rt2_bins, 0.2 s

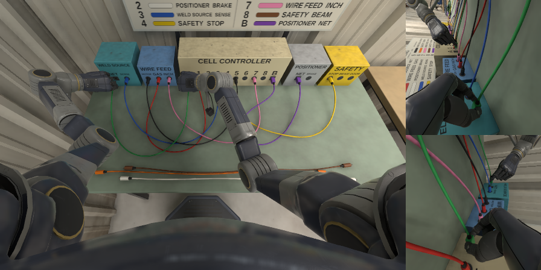R 626 62 56, 71 0 -71, 0 100 0, 3, tips 17 35 124, 15 60 126, 7 45 63, -10 43 56, -22 42 51. L 625 398 56, 71 0 -71, 0 100 0, 3, tips 15 -34 124, 16 -60 126, 7 -45 62, -10 -43 56, -22 -42 51. Base. Head 0 63. Camera 97 2 621, 45 0 -89, 0 -100 0

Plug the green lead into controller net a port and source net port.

0 128 128 128 128 128 128 255 128 128 128 128 128 128 128 128 128 128 128 128 128 128 128 128 128 128 128 128 128 255 128 128 128 127 128 128 128 128 128 128 128 128 128 128 128 128 128 128 128 128
